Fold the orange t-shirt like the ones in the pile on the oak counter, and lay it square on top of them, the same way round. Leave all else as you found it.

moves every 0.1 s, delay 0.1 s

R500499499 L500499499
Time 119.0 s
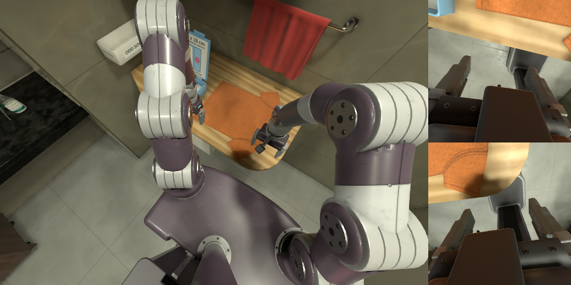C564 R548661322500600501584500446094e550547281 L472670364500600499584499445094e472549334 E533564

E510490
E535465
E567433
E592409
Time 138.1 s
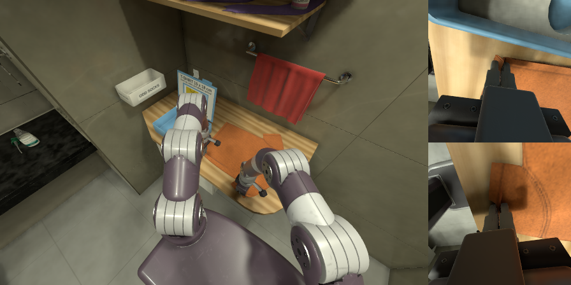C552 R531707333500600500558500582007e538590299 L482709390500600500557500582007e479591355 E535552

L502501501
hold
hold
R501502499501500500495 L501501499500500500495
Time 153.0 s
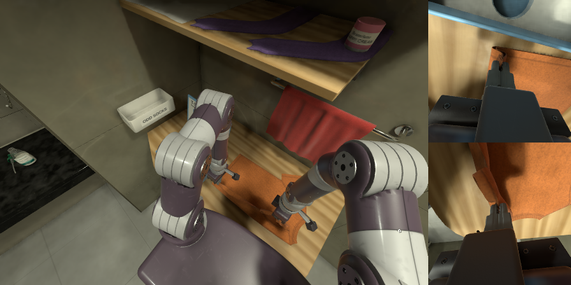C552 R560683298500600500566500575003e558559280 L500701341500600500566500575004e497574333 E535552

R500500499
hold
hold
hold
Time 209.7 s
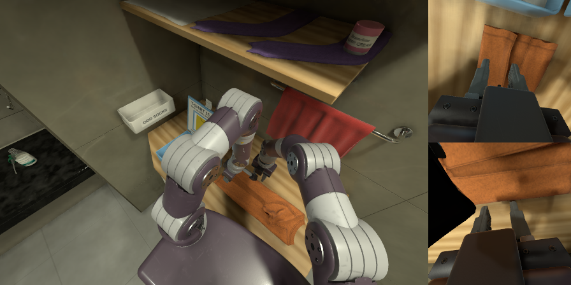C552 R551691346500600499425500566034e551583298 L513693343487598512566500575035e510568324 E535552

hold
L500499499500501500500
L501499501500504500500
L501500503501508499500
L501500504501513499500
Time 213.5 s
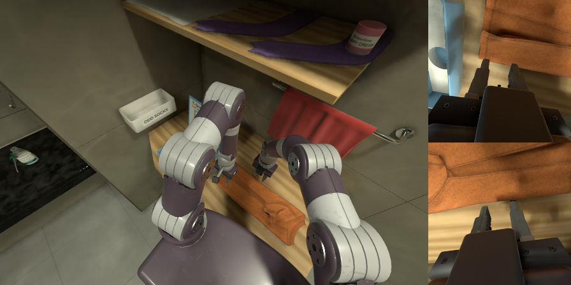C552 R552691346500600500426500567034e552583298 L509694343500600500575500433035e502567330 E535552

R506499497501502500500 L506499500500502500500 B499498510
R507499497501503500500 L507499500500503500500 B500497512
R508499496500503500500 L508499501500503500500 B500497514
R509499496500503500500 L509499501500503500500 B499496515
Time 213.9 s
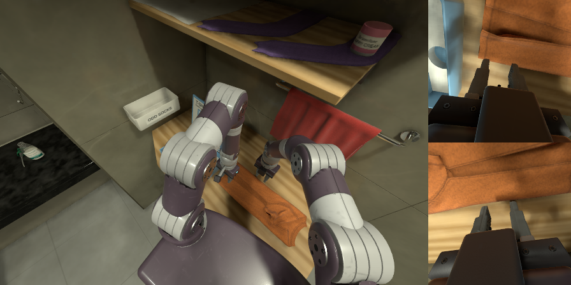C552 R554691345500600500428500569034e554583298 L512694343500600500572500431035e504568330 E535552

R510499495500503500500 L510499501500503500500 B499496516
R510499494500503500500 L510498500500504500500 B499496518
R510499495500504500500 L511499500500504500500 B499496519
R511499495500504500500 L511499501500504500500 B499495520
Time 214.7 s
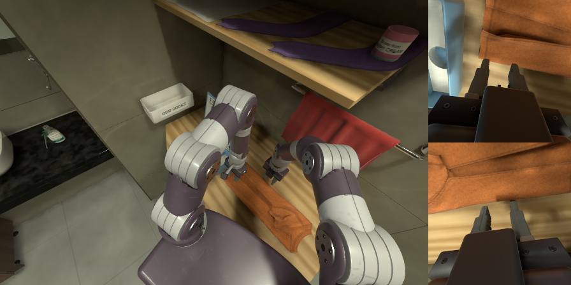C552 R563691342500600500436500577034e559581296 L520694345500600500564500423035e509569329 E535552

R512499493500504499500 L513499500500505499500 B498494524
R513499492500504499500 L514499500500505499500 B498494524
R513499492500505500500 L514499499500505500500 B499494524
R513499492500505500500 L515499499500505500500 B499494525
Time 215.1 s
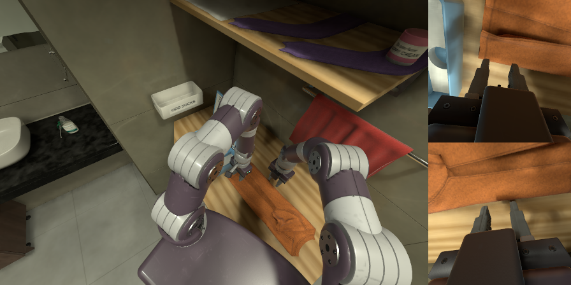C552 R569691339500600500441500581034e562580295 L526694345500600500558500418035e512570328 E535552

R513500492500505500500 L515499499500505500500 B499495525
R512499492500505500500 L514499499500505500500 B499495525
R511499492500505500500 L513499499500504500500 B499494524
R511499491500505500500 L513499498500504499500 B498494524
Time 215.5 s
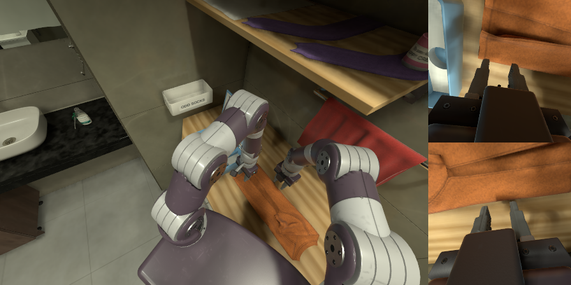C552 R574691336500600500448500585034e566579294 L532694346500600500552500414035e515571327 E535552

R512499490500505500500 L514499498501505499500 B498494523
R511499491500505500500 L513499498501505500500 B499495523
R510499492500504499500 L512499497500505500500 B499495522
R510499493500504499500 L511499498500504500500 B499495521
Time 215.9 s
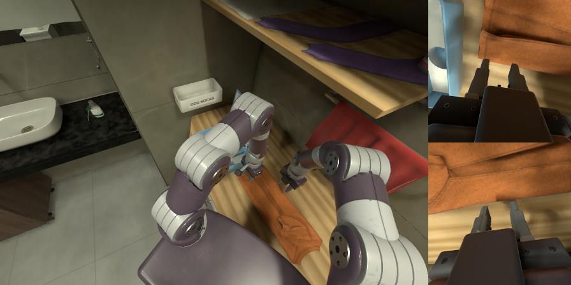C552 R579691333499600501455499589034e569578293 L538694345500600500546500411035e519572326 E535552

R509499492500504500500 L511499498500504500500 B499495520
R508499491500504500500 L511499498500504500500 B499495519
R508499492500504500500 L510499498500503499500 B499496518
R507499493500503500500 L509499497500503499500 B499496517
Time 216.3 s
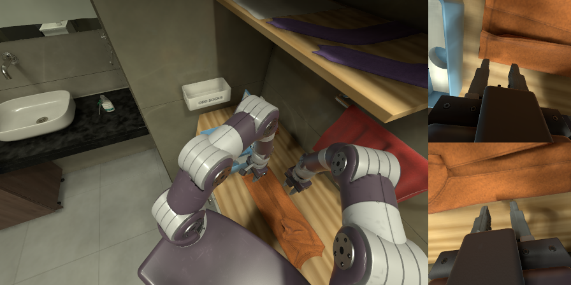C552 R583691330500600501460499592034e572577291 L543694345499600500540500408035e521573324 E535552

R506499494499503500500 L508499497500503500500 B499496515
R505499494499503500500 L507499498500503500500 B499497514
R505500494500502500500 L506499498500503500500 B500497512
R504500495500502500500 L505499498 B500497511
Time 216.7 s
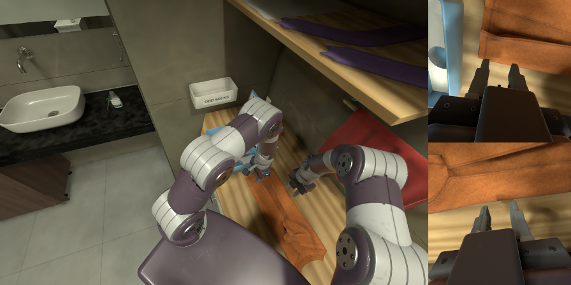C552 R586691327500600500464500593034e573577290 L547694344500600500536500407035e523574323 E535552

R504499496 L505499498500502500500 B499498509
R503498496500501499500 L504499498 B499499507
R501498497500501499500 L502499498 B500499506
R500499498500501500500 B500499504
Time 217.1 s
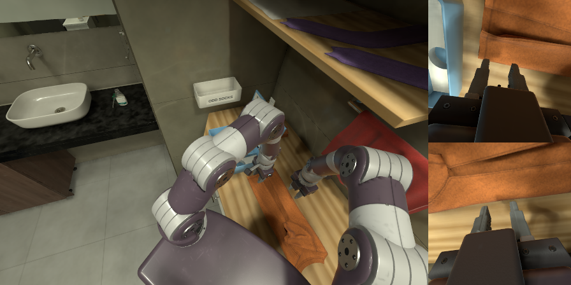C552 R588691326500600500466500594034e574576289 L549694343500600500533500406035e524574322 E535552

L500500500500501500500 B500499502
hold
L500499499
hold
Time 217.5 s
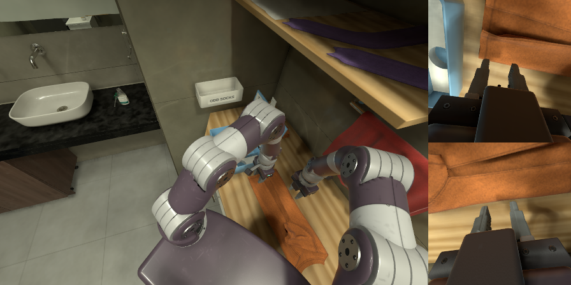C552 R588691325500600500467500595034e575576289 L549694343500600500532500405035e524574322 E535552

hold
R499500506500501500500 L499501500
R499502514500503500500 L498504501
R497504522500505500500 L497507503
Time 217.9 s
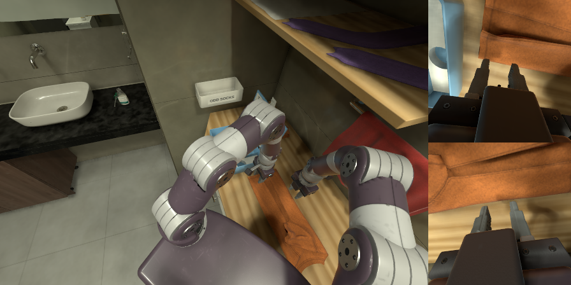C552 R588691326500600500468500595034e575577290 L550694344500600500532500405035e524575323 E535552

R496507527500506500503 L496508504
R495508530501506500500 L496509504
R494508530501506499500 L497509504500500500503
R493509528501506499500 L497509504
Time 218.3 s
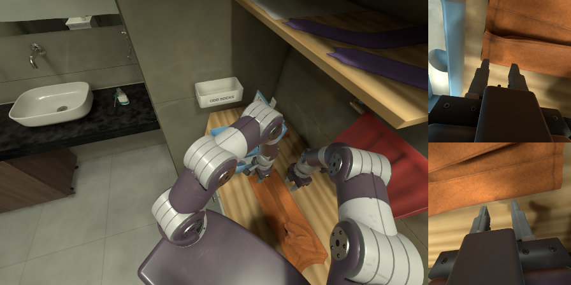C552 R587694338500600499476500597037e573584294 L548698345499600500532500405035e525578324 E535552

R492510527501506500500 L496509503
R492511527501506500500 L496509504501499499500
R491512527501506500500 L497509504
R489513526501506500500 L497509504
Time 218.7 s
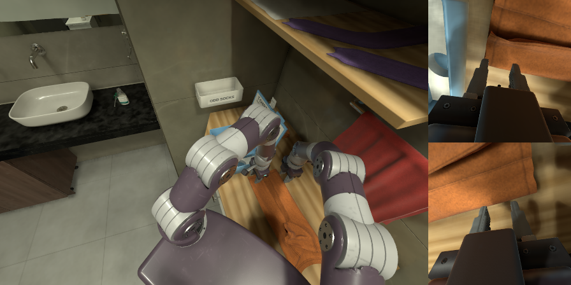C552 R584699350500600500485501599037e571595300 L547702347500600500533500406038e525581327 E535552

R489513524501504500500 L497508503
R490512519501503500500 L497506502
R493509513501502500500 L498504502
R496505506
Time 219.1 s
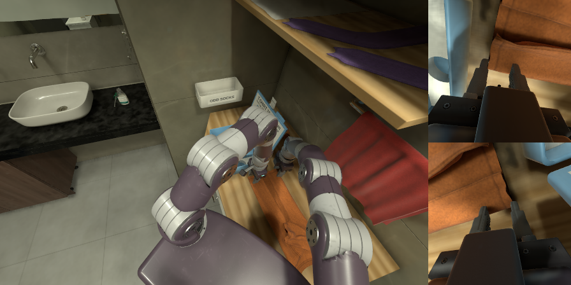C552 R580704360500600499491501600037e568609303 L546706349500600500533500406038e525585328 E535552

R498501501
hold
hold
R500500499 L500501499
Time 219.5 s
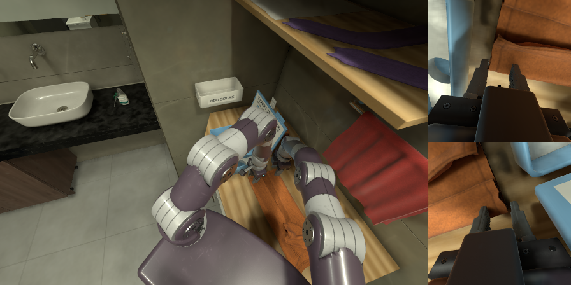C552 R578706362500600500492500600037e567613303 L546707349500600500533500406038e524585329 E535552

R500502499 L500503499
R500505499 L500505499
R499506498 L500506499
R499507497 L500506499
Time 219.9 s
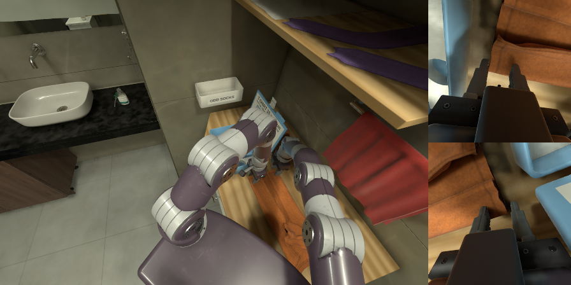C552 R579707362500600500492500600037e567614303 L546708349500600500533500406038e525587329 E535552

R499506498 L499506499
R499505498 L499505499
R499505498 L500504499
hold
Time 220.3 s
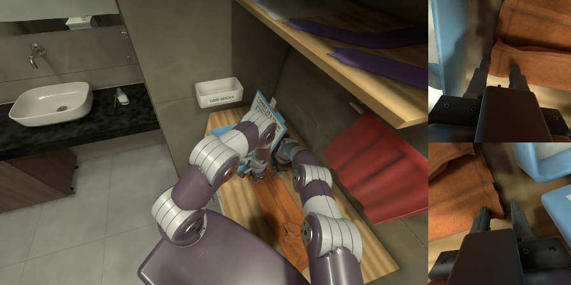C552 R578709362500600500492500600038e567616304 L546711349500600500533500406038e525589330 E535552

hold
R499505498500501500500
R499504498500501500494 L499502499500500500494
R499503497 L500502498
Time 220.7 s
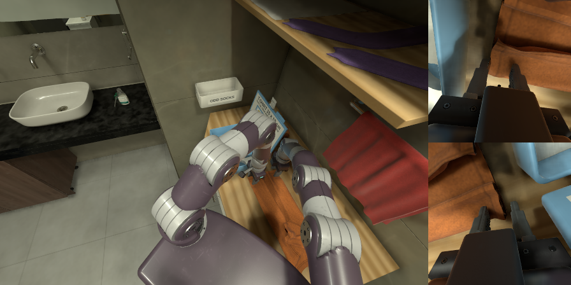C552 R579709363500600500492500600037e567617304 L546711350500600500533500406038e526589330 E535552

R500502496501500500492 L500502497500500500490
R500502495 L501502496
R500503495500500500493 L501502496501500501495
R500502495 L500502495
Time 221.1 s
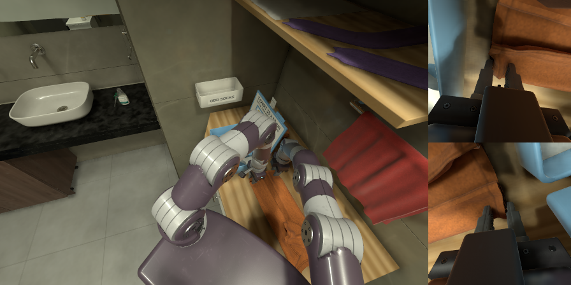C552 R579709362500600500492500600025e567615304 L546711349501600499533499406024e526589330 E535552

R500502495500500500493 L500502496500500500493
R500502494 L500502495
R500503494500500500495 L500502495500500500495
R500503494 L501502494
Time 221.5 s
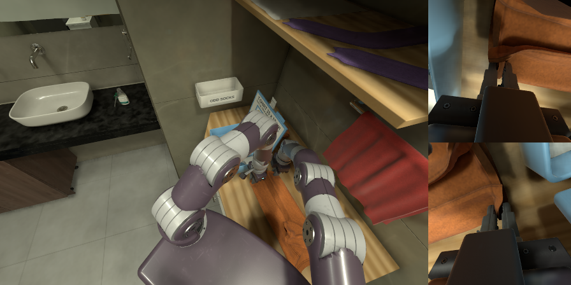C552 R579709360500600500492500600013e567613304 L547711348500600500533500406013e526589329 E535552

R500502494 L501503495
R501502494 L500502495
R501503495
hold
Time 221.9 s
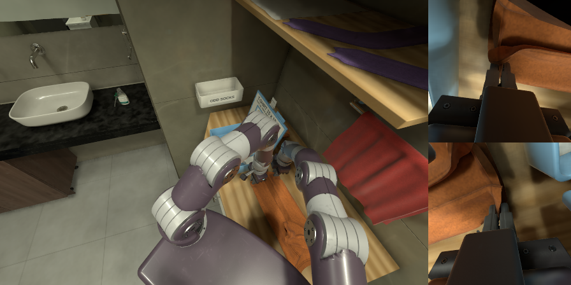C552 R579709359500600500492500600007e568611303 L547711346500600500533500406008e527589328 E535552

hold
hold
R500498495500499500500 L500498496
R501493493500498500500 L501493493
R502486491500497500495 L502486491
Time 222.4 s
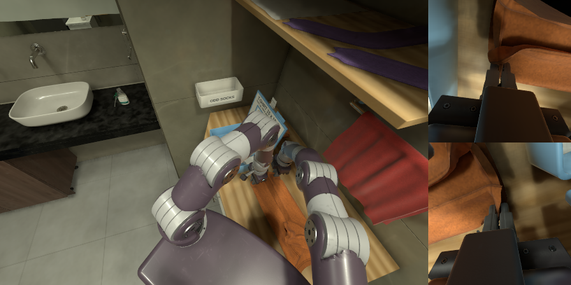C552 R579709358500600501492499600006e568610303 L547710346500600500533500406008e527588327 E535552

R503480490500496500500 L503481490
R503477489499496500500 L503479489
R503478489499496500500 L503479488
R503479488500496500500 L503479488
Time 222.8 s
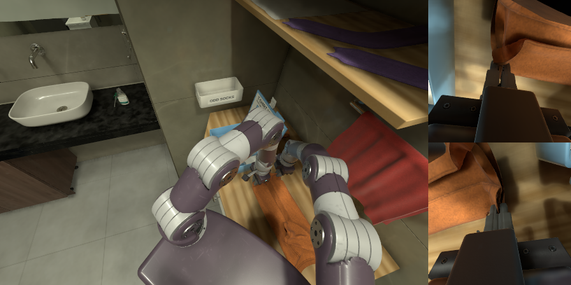C552 R580702354500600500487500599004e568600302 L548704342500600500533500406008e527582324 E535552

R504479488500496500500 L504480488
R504479488499496500500 L504480488
R504480488499495500500 L503480487
R503480487500495500500 L503480487
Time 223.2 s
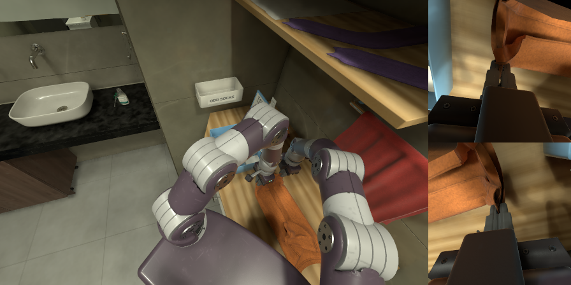C552 R581693350500600500481500598004e569590299 L550695337500600500533500406008e526574319 E535552

R503481486500496500500 L503481487e494489487
R503484489500497500500 L503485489e494492489
R502489492499498500500 L502489492e497494493
R501493496e501498500 L501493496e501496498
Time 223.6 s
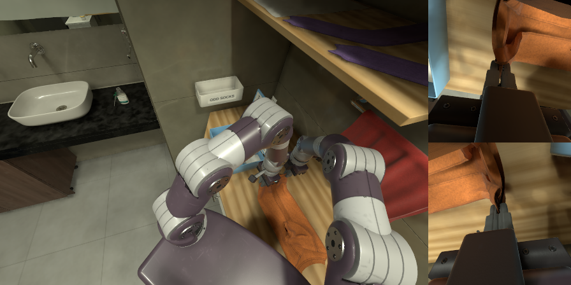C552 R583684345500600501475499597004e570580295 L551686332500600500533500406008e523566314 E535552

R500499498500499500500
R500500499 L500500499
hold
hold
